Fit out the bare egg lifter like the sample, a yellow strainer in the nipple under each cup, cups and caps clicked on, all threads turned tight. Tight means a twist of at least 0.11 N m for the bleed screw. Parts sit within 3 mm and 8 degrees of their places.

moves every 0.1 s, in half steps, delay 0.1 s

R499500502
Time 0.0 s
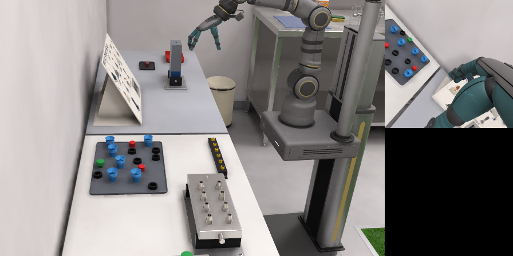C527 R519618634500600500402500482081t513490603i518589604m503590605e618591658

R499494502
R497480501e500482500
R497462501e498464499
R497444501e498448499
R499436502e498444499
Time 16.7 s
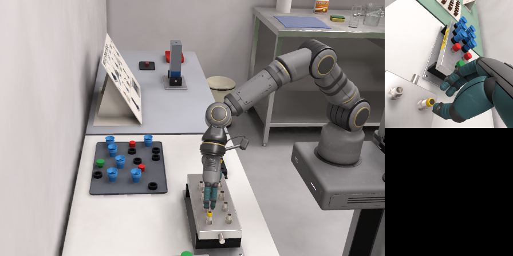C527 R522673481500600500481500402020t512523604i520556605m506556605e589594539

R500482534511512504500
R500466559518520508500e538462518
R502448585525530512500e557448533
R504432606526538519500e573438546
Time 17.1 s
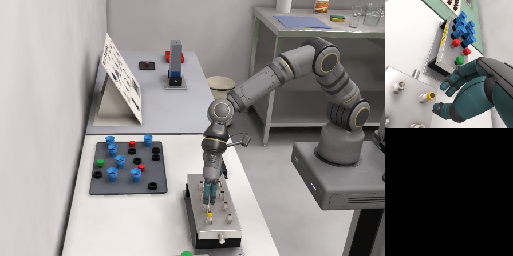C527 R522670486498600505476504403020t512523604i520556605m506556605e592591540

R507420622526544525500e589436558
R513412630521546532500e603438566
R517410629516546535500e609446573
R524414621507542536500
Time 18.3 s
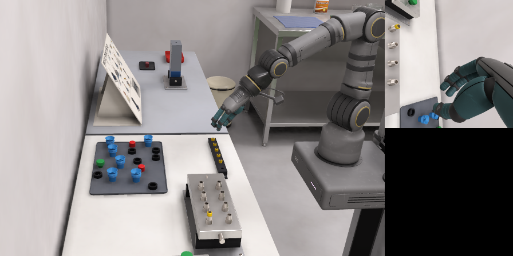C527 R529641528467591525430495429020t512523604i520556605m506556605e630575566

hold
R497500501500502500500
R492502512501504503500
R476508534503510505500
R460516567506516508500
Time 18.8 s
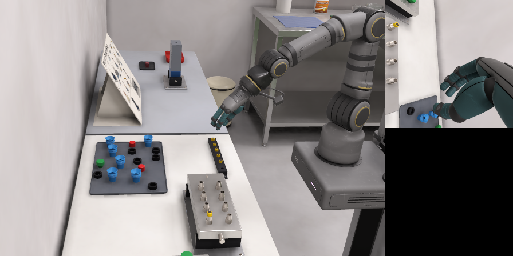C527 R529641529467591526429494430020t512523604i520556605m506556605e630575566

R442524603508524513500e477500495
R433530636512528516500e468502494
R433538663515530519500
R443546685517528518500
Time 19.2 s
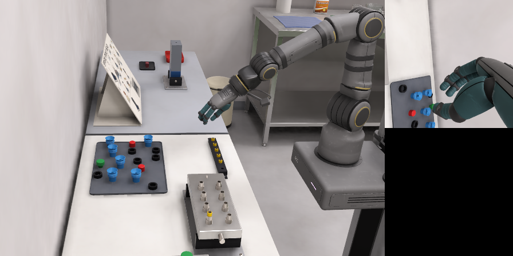C527 R520645546465587535421492439020t512523604i520556605m506556605e627575565

R459556701515524513500
R477562705505522510500
R491560692487524508500e435510492
R506554666465524504500e431514493
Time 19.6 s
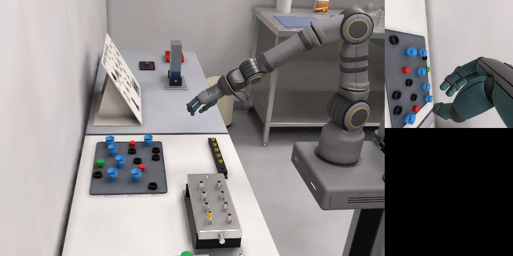C527 R513654578463581545414489451020t512523604i520556605m506556605e619576563

R524548636449524494500e432518491
R546548613442524486500e434520496
R566554584440516470500e433524500
R566556529451490461500e434528498
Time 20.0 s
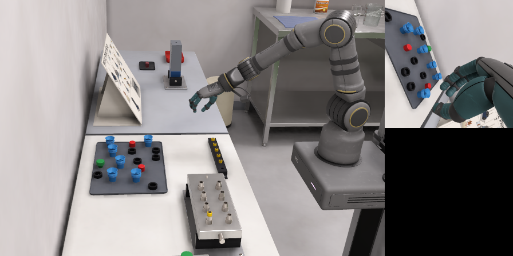C527 R517663600471592526408480467020t512523604i520556605m506556605e608578562

R552556462470454457500e435530492
R538552413484426459500e442530486
R530544398490418465500e449528484
R530534413491428474500e459526485
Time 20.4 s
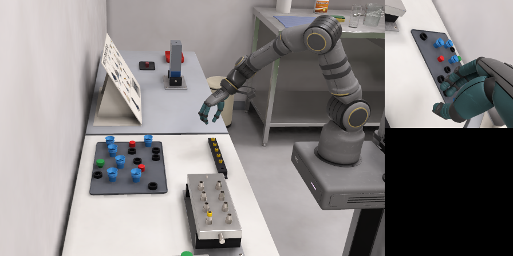C527 R526672594490599505415494448020t513523604i520556605m506556605e597583561

R524524438493446481500
R516512463495468490500
hold
hold
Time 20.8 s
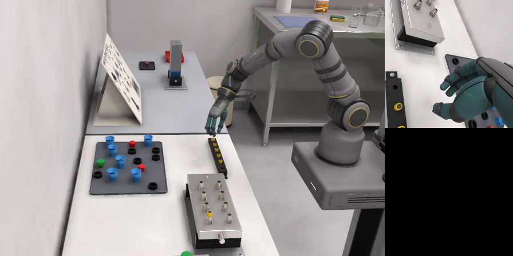C527 R531676584500600500433500425020t513523604i520556605m506556605e592586559

hold
hold
R505516497t500499500i500501500m500501500
R514536496
R523566495
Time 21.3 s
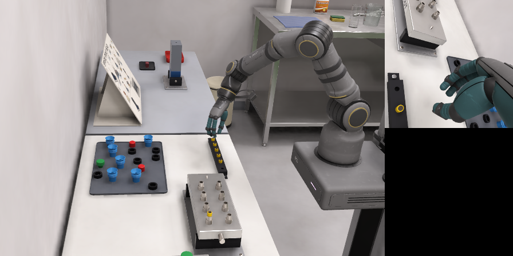C527 R531677584500600500434500425020t512523604i520556605m506556605e591586559

R530584493501500498500
R527584494
R523570495
R513544498
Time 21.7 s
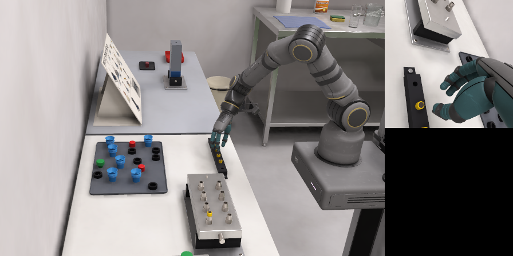C527 R536689583500600500434500425021t512523604i520557605m506557605e587590559

hold
hold
hold
hold
R500512500
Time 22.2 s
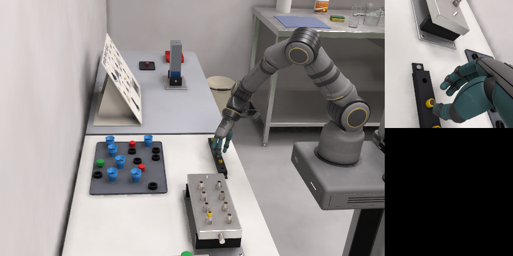C527 R537693582500600500434500425022t512523604i520557605m506557605e585592560

R500526500
R500536500
R499536502t500503500i500498500m500498500
R499528502t500505500i500496500m500495500
